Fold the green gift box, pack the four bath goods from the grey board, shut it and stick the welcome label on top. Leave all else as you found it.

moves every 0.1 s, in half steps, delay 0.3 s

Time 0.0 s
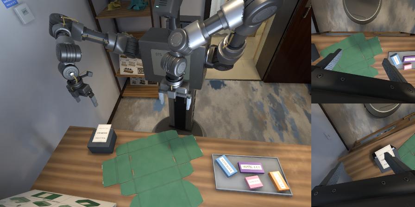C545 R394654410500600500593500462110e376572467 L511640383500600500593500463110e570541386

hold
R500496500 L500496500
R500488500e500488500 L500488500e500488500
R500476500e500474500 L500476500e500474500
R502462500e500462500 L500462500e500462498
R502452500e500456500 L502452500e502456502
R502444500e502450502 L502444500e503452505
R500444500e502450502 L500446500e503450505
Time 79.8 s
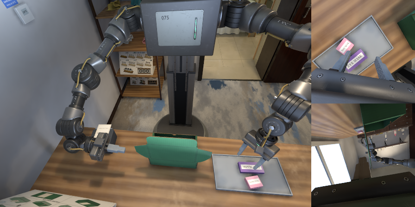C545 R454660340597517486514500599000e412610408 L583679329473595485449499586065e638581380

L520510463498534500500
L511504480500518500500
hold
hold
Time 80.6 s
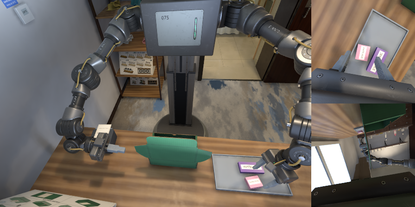C545 R454660340598517486514500599000e412610408 L590683316469595497487499599065e623585373

L491562503500500500500
L494556499
L496550499
L498544502
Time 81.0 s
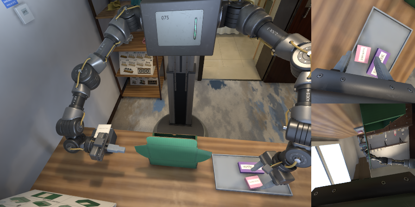C545 R454660340598517486514500599000e412610408 L589689316469595497487499599061e621588373

L498526502
hold
hold
L500500500500500500497
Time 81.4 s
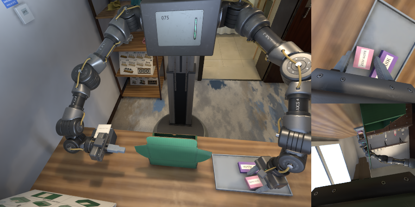C545 R454660340598517486514500599000e412610408 L588699316469595496487500599061e617596373

L500500500500500500496
L500500500
L500500500500500500497
hold
L500500500500500500497
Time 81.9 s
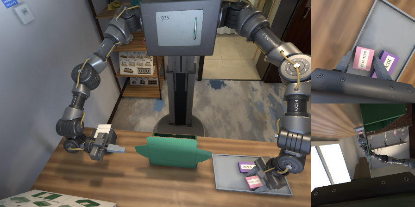C545 R454660340598517486514500599000e412610408 L588699316469595496487500599057e616597373

hold
L500500500500500500497
hold
L500498500500500500497
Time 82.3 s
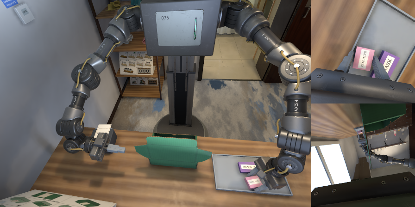C545 R454660340598517486514500599000e412610408 L588699315469595496487500599051e616597373

hold
L500498500500500500497
hold
hold
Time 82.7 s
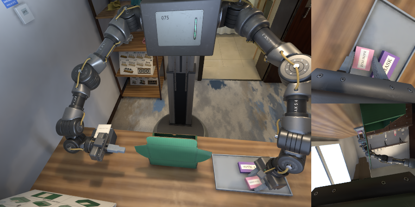C545 R454660340598517486514500599000e412610408 L588699315469595496487500599045e616597373

L500474502
L500446502
L496422510500492500500
L490422525500482500500
L481436544500464500500
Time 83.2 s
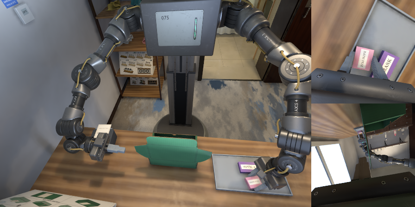C545 R454660340598517486514500599000e412610408 L588698316469595496487500599044e617596372

L472456560500450500500
L466468572500442500500
L460472573500440500500e548484528
L451476575502438502500
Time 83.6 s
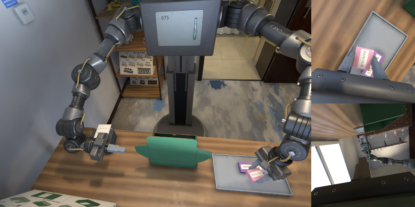C545 R454660340598517486514500599000e412610408 L586684320470595492475500597044e628584375

L442478574502438502500
L428484571502438500500
L415486561500444500500
L400492553500450500500
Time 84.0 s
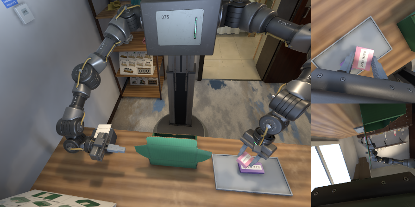C545 R454660340598517486514500599000e412609408 L579678334476595481438500579044e638581380

L395498546500454500500e387502449
L390500541502460500500
L389500535502464500500
L388502529500468500500
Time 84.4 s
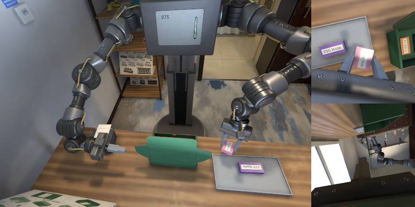C545 R454660340598517486514500599000e412610408 L564675346485595473413500550044e629583375

L387504522500472500500
L392506515500480500500
L397512508500486500500
L421534499500490500500
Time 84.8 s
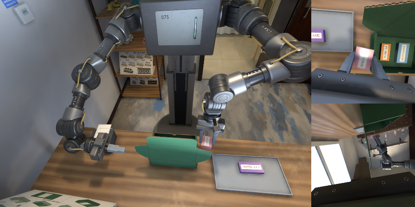C545 R454660340598517486514500599000e412609408 L542675354492595470404500526044e602584368

L448556496500494500500e440538511
L475568490e468544511
L492570489e482546511
L499560492e494540509
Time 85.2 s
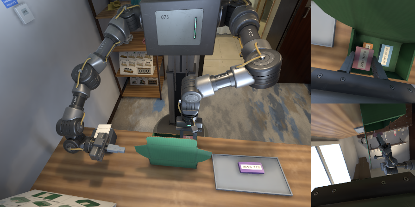C545 R453660340598517486514500599000e412609408 L522679356495595470401500515044e579588368

L500544498500500502513
L500524500
hold
hold
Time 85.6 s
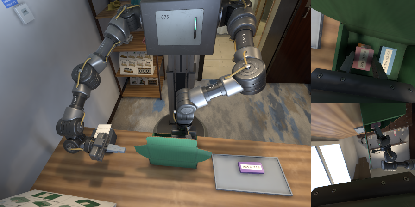C545 R454660340597517486514500599000e412609408 L518692354496595470401500514044e574597370

L502500500
hold
hold
hold
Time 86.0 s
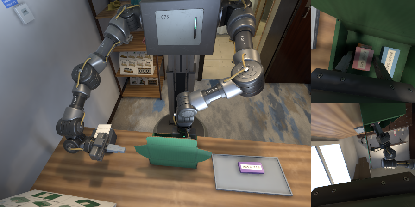C545 R454660340598517486514500599000e412609408 L518695354495595469401500514057e575599370

L501474506
L502446511
L506422511
L516418511500502498500
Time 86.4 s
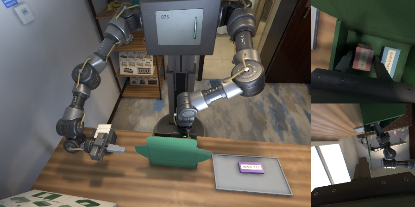C545 R454660340598517486514500599000e412609408 L518695354495595469401500514057e575599370

L541432507500504498500
L569454501500510498500
L596478493500518500500
L608488485500526500500e627480502
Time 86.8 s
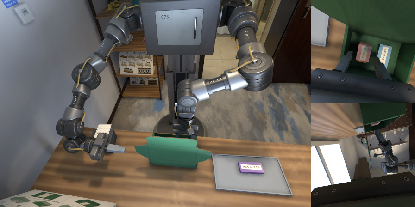C545 R454660340598517486514500599000e412609408 L520680356495595469401500515057e577591368

L611496475502538500500e644482513
L603496466502550500500
L595500463500560500500
L590502460500564500511
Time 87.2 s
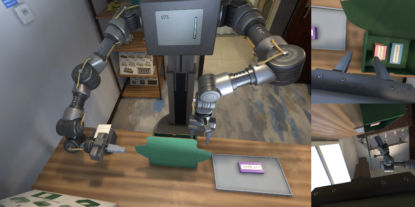C545 R454660340598517486514500599000e412610408 L539675354491595470404500528057e596585367

L585506461500564500500
L585510463500564500500
L584516467500564500500
L584520467500564500500e546492526
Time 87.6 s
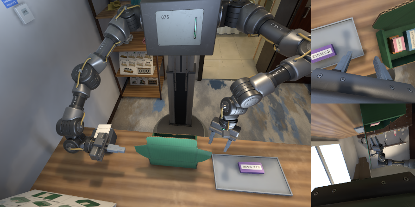C545 R454660340598517486514500599000e412610408 L557676346480595476423500563066e623583373

L582520469500564502500
L582520469500566500500
L580520470498564500500
L574518471498558500500
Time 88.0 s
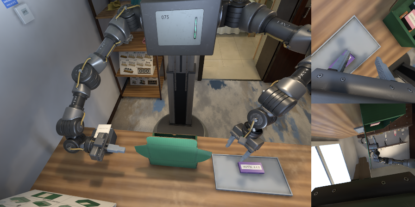C545 R454660340598517486514500599000e412610408 L574679340472595487456499590068e636582379

L560514477500546500500
L541510484500532500500
L521506493500518500500
L509502497
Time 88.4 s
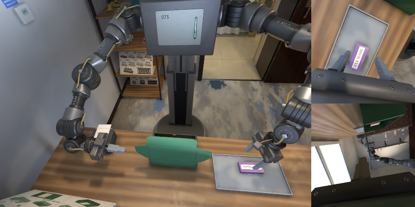C545 R454660340598517486514500599000e412609408 L589683334469595499496500600068e638581380

hold
hold
hold
L498524502500500498497
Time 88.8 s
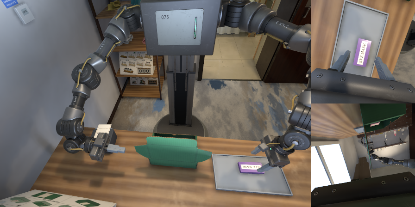C545 R454660340598517486514500599000e412609408 L593684332469595503508500600068e636582379

L496548501500500500496
L494562501500500500500
L494558499
L496552499
L498540500
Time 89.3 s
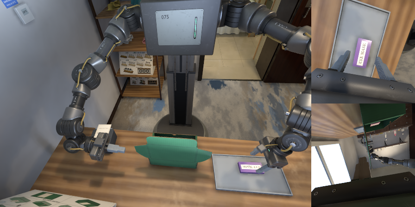C545 R454660340598517486514500599000e412609408 L593688332469595503508499600065e634585378

L498524500
hold
hold
L500498500500500500497
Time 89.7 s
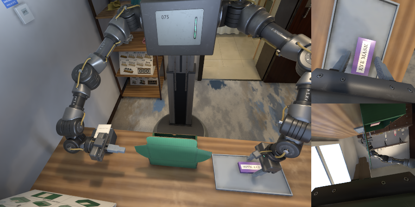C545 R454660340598517486514500599000e412609408 L592698332469595503508500600064e630592377

L500498500500500500496
L500500500
L500500500500500500497
hold
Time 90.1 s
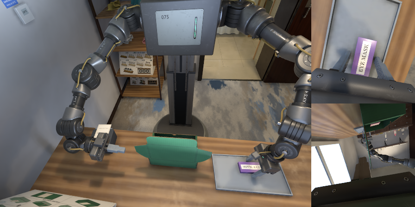C545 R454660340598517486514500599000e412609408 L592700332469595503508500600064e630593377

L500500500500500500497
hold
L500500502500500500497
hold
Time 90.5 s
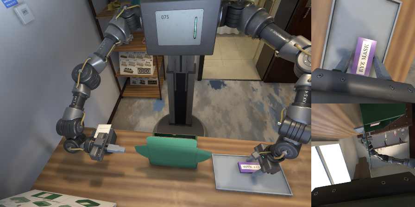C545 R454660340598517486514500599000e412609408 L592700332469595503508500600057e630593377

L500500500500500500497
hold
L500500500500500500497
hold
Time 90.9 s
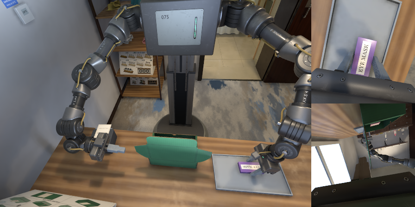C545 R454660340598517486514500599000e412609408 L592700332469595503508500600051e630593377

hold
L500472500
L498442502
L489420504498490500500
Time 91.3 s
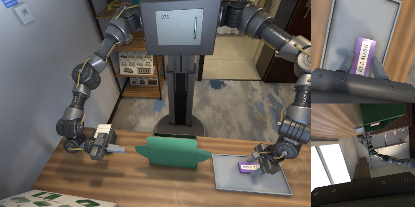C545 R454660340598517486514500599000e412609408 L592700332469595503508500600047e630593377

L474422512500480500500
L452436519500462500500
L433456526500448500500
L422474532500438500500e509494506
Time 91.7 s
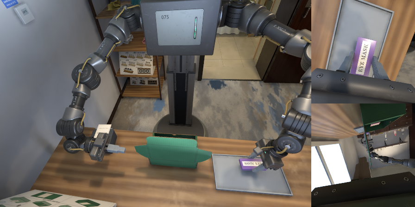C545 R454660340598517486514500599000e412609408 L591689333469595501504500600047e633587378

L418476531500436500500
L418476533502436500500
L416476533502434502500
L415480535500434502500
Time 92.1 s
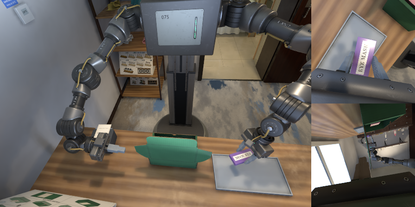C545 R454660340598517486514500599000e412610408 L578681338471595490469500595047e638582380

L415484537500434500500
L415490539500436500500
L410494540502436500500e387502459
L402498541502438500500
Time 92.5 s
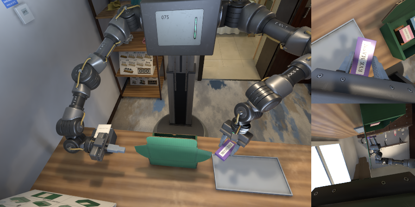C545 R454660340598517486514500599000e412610408 L561676344477595478431500572047e632583377

L397500538500444500500
L390504531500458500500
L385502522500470500500e354504491
L384502518500482500500e354484501
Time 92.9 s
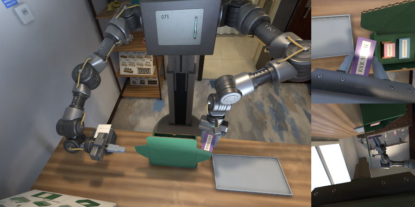C545 R454660340598517486514500599000e412609408 L543675352488595472407499537047e611584369

L382502513500488500500e361482510
L385502510500492500500
L393510509500492500500
L416530503
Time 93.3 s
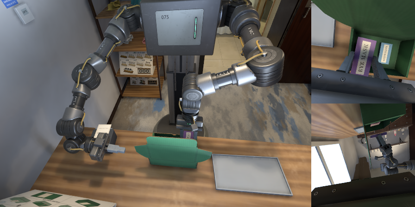C545 R454660340598517486514500599000e412610408 L521676357494595470402500519047e582585367

L442554497500496500500
L471570491
L487574490
L499564492
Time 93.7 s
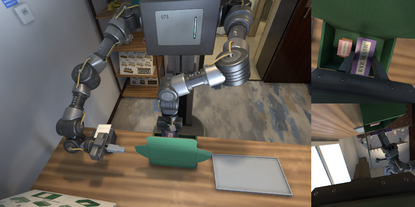C545 R453660340598517486514500599000e412609408 L501680358496595470401500515047e560586372

L501546496500500502513
L502526498
hold
hold
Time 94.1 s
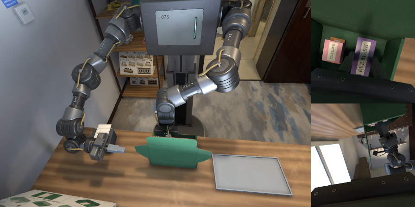C545 R454660340598517486514500599000e412609408 L498693357496595470401500514047e554596375

hold
hold
L501474504
L503446509
L504426511
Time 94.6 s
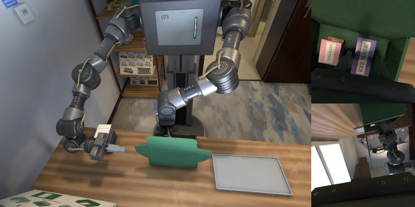C545 R454660340598517486514500599000e412609408 L498695356495595470401500514060e554598376

L516426513500500498470
L541444511
L570468505502500498500
L597490503504500499500
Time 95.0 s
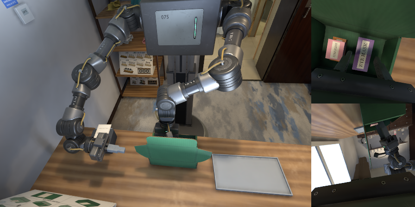C545 R454660340598517486514500599000e412609408 L499687358495595470401499514060e556593374

L609500501506500499500
L613504504506500501500
L603504504506500501500
L582502505504500499500
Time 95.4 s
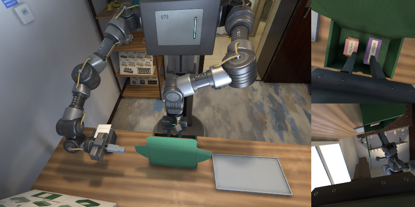C545 R453660340598517486514500599000e412609408 L511679359496595470401500514031e567587369

L558502503
L530502501
hold
hold
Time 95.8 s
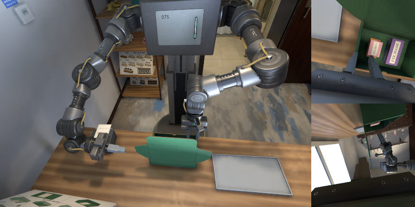C545 R454660340598517486514500599000e412609408 L531679360496596474401499514030e587587367

hold
hold
L501518496
L499540492
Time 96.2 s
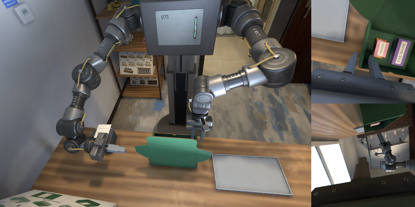C545 R454660340598517486514500599000e412609408 L535680360496597474401500514030e591587367

L498556488
L498558486
L498552488
L499540492
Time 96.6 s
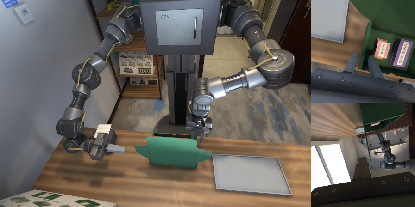C545 R454660340598517486514500599000e412609408 L535683359496597474401500514030e591590367

L499522496
hold
hold
L500500502500500500470
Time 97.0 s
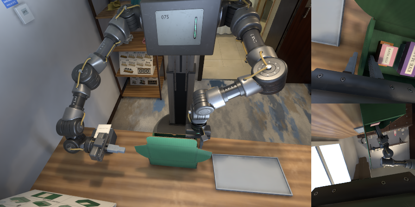C545 R454660340598517486514500599000e412609408 L534694357497597474401500514030e590597369

hold
hold
hold
hold
hold
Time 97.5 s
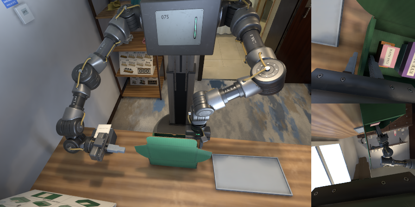C545 R454660340598517486514500599000e412609408 L534695356496597474401500514025e590598369

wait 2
R504500501
R525502498
R547506497
R567508497
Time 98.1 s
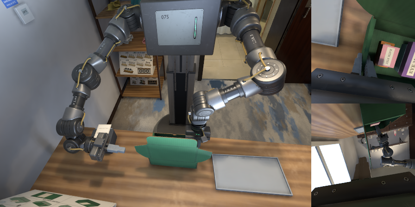C545 R454660340598517486514500599000e412609408 L534695356496597474401500514009e590598369

R571510497500500500540
R564508508500500500540
R553506525500500500540
R536502538500500500540
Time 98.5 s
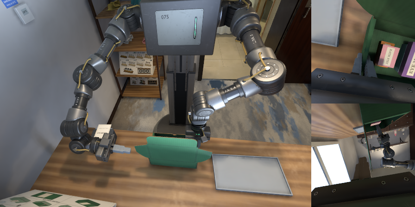C545 R462661339598517486514500599000e414611408 L534695356496597474401500514009e590598369

R529500545500500500540
R542500531502498500530
R553498511
R558498491
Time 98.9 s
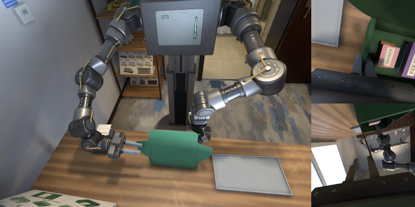C545 R471662343597517485515501599030e411617413 L535695356496597474401500514009e591598369

R559500483500500500500 L500500498
R560500479
R560500481
R553500484
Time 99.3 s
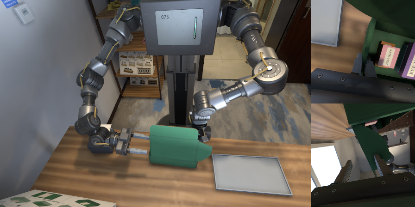C545 R480662346597518486514500599060e410622416 L535695357495596474401499515009e592598369

R547500487
R530500493
hold
hold
